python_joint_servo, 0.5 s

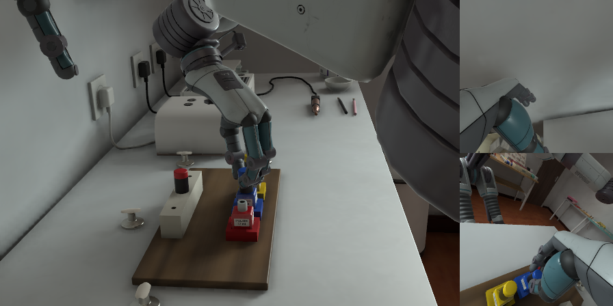R joints 135 66 -118 122 124 -55 -72, 517 -201 85, -1 3 -100, -33 94 3, 13, tips 22 41 152, 33 74 154, 9 75 154. L joints 116 24 -66 97 51 -97 62, 819 -22 309, 0 0 -100, -100 0 0, 119, tips 22 14 152, 30 -130 154, 6 -130 154. Torso joints 351. Camera 702 543 408, -20 -91 -35, -97 23 -4
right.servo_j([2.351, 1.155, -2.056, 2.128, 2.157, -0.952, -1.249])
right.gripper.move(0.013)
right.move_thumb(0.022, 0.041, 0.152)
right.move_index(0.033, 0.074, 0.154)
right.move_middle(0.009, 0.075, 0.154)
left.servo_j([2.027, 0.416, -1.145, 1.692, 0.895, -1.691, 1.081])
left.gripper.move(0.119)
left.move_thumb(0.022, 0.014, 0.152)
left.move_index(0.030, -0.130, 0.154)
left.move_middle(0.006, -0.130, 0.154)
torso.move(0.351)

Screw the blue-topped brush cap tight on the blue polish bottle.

right.servo_j([2.406, 1.258, -2.128, 2.245, 1.915, -0.719, -0.772])
right.gripper.move(0.000)
right.move_thumb(0.023, 0.054, 0.148)
right.move_index(0.032, 0.067, 0.152)
right.move_middle(0.009, 0.068, 0.151)
left.servo_j([2.026, 0.416, -1.146, 1.691, 0.895, -1.691, 1.081])
